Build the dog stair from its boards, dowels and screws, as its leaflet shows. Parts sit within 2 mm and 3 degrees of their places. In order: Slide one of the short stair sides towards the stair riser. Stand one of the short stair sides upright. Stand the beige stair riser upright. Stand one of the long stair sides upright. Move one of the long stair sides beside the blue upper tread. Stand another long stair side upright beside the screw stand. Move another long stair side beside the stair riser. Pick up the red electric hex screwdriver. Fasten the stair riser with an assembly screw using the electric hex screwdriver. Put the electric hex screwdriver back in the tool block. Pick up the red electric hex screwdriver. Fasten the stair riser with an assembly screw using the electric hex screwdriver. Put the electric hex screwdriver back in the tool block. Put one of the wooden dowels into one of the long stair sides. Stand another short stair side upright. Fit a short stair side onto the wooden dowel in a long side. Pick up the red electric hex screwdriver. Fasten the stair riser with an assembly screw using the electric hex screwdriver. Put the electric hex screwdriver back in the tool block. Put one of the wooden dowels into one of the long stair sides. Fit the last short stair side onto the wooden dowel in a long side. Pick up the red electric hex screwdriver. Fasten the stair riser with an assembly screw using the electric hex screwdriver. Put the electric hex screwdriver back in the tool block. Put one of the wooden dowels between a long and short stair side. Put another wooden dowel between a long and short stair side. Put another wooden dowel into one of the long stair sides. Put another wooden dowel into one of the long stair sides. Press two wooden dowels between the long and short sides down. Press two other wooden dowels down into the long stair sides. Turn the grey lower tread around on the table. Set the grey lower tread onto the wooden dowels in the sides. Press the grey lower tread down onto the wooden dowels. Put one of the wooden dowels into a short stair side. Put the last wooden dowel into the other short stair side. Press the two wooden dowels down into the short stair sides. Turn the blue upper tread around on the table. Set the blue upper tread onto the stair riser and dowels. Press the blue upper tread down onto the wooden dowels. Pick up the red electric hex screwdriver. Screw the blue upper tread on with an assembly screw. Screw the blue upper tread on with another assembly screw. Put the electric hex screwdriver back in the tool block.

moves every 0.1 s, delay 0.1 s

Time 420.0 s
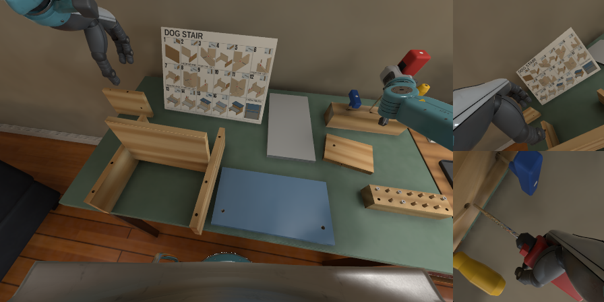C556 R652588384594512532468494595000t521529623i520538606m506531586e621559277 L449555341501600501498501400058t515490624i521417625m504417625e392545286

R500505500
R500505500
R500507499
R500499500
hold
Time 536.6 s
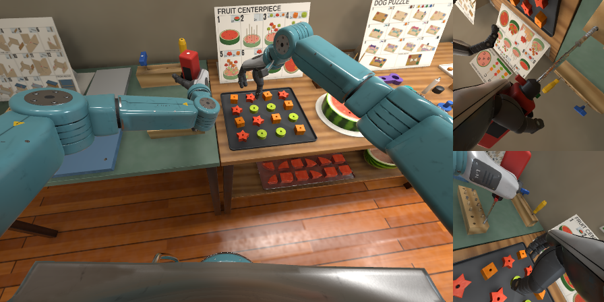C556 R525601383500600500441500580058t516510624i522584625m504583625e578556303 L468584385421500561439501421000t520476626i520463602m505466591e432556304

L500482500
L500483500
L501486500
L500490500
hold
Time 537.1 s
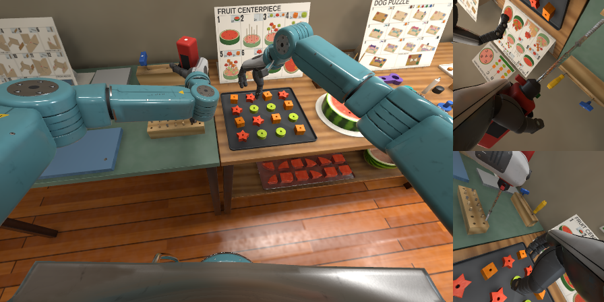C556 R525601383500600500441500580058t516510624i522584625m504583625e577556303 L468576385421500561439501421000t520476626i520463602m505466591e431553305

hold
hold
R507493492500503500500 L492490498e490491500
R515486484500506500500 L484481496499502500500e479485499
R523481477500509500500 L477473495e470480496
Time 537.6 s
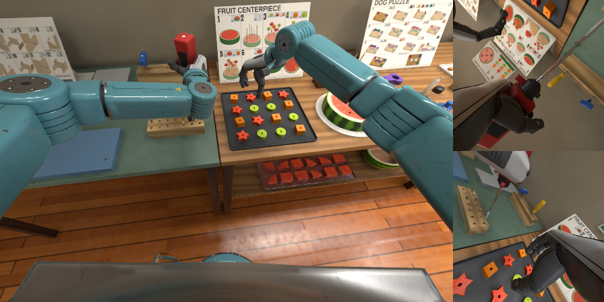C556 R527599381500600500443500582058t516510624i522584625m504583625e580556302 L466574384421500561439501421000t520476626i520463602m505466591e430551304

R525478473499511500500 L474470494500503499500
R528475471499513500500 L471466494500503499500
R529474469499513500500 L469465494500503499500
R530474468499513500500 L468464493500502500500
R530474468499514500500 L468464493500503500500
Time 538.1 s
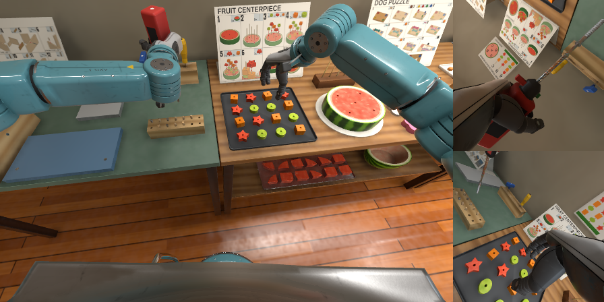C556 R541587366500600500461500592058t516510624i522584625m504583625e600556296 L452557381424500565435501424000t520476626i520463602m505466591e412541300

R530473469499514500500e530487483 L469464493500503499500e467479480
R530473469499513500500 L469464494500503499500e471479479
R530473469499513500500 L469465494e472482477
R529475470499513500500 L470466494500502500500e474485476
R525477473499512499500 L473469494500503500500
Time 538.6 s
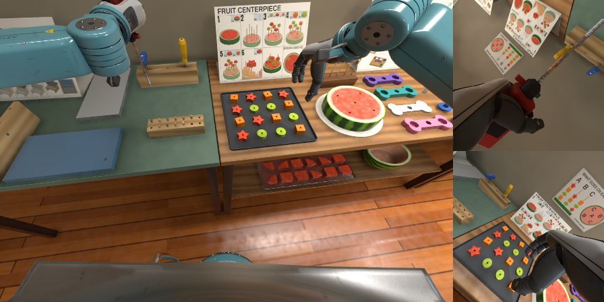C556 R558573349499600500487500599058t516510624i522584625m504583625e618549284 L434538378428500569431501428000t520476626i520463602m505466591e393530287

R522480477499510499500 L477473495
R518483481499508500500 L481478496499502499500
R515487486499506500500 L486483497
R509492492499504500500 L492489498
hold
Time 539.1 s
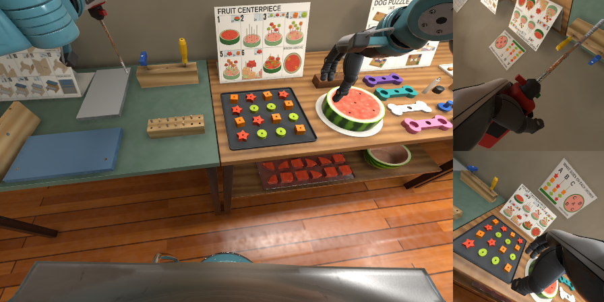C556 R566565340500600500500500600058t516510624i522584625m504583625e623545279 L426528376430501572428501430000t520476626i520463602m505466591e386527280

hold
hold
hold
B500502500
B500505500
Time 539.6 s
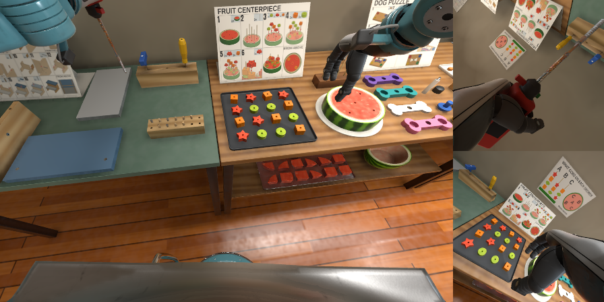C556 R566565340500600499501501600058t516510624i522584625m504583625e623545279 L425527376430500572428501430000t520476626i520463602m505466591e386527279

L499500500 B500510501
B499515502
B498521502
B498526502
B498531503
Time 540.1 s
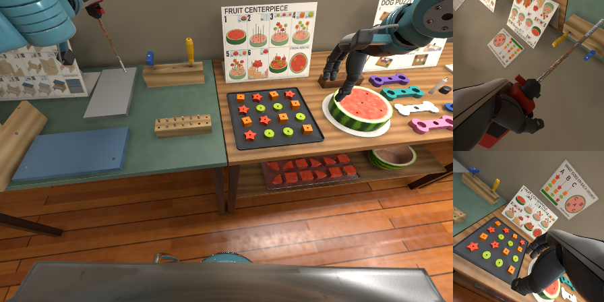C556 R566565340500600499501501600058t516510624i522584625m504583625e623545279 L425527376430500572428501430000t520476626i520463602m505466591e386527279

B497535503
B497540504
B496544504
B496548504
B496552505
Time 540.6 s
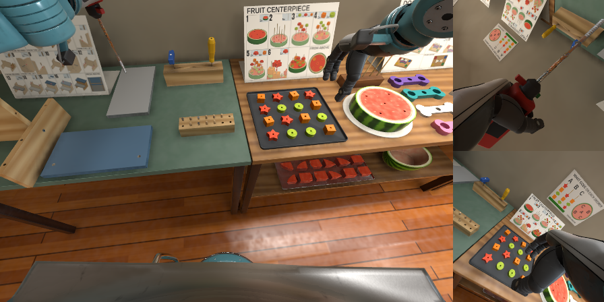C556 R566565340500600499501501600058t516510624i522584625m504583625e623545279 L425527376430500572428501430000t520476626i520463602m505466591e386527279

B496556506
B495559506
B495562505
B495565506
B494567506
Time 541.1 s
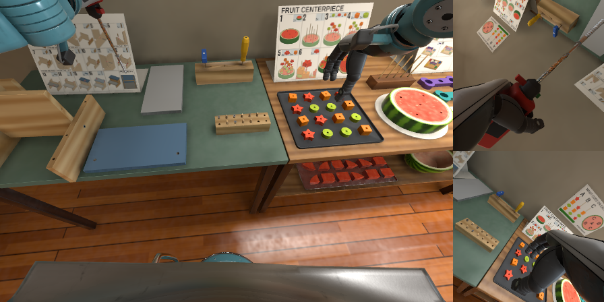C556 R566565340500600499501501600058t516510624i522584625m504583625e627545279 L425527376430500572428501430000t520476626i520463602m505466591e390527280

B494569507
B494571507
R500500499 B494572507
B494573506
B494574507
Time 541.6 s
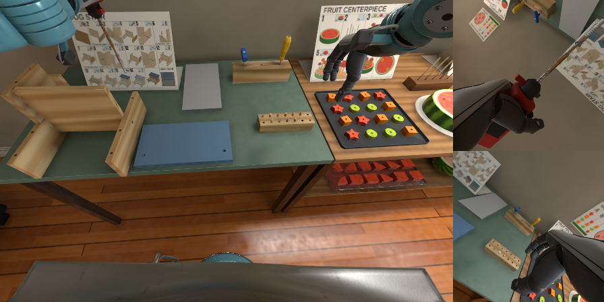C556 R566565340500600499501501600058t516510624i522584625m504583625e623545279 L425528376430501572428501430000t520476626i520463602m505466591e386527279

B494574507
B494573507
B494573507
B494572507
B495571506
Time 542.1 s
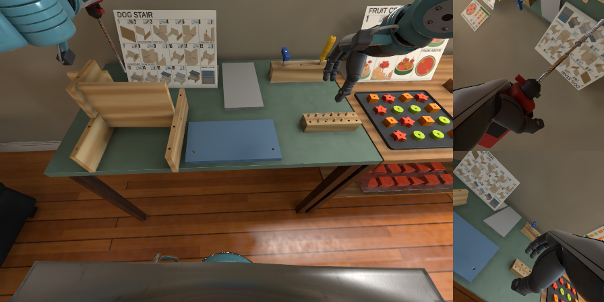C556 R566565340500600499501501600058t516510624i522584625m504583625e627545279 L425527376430500572428501430000t520476626i520463602m505466591e390527280

B495569506
B495566506
B494564506
B495562506
B495559506
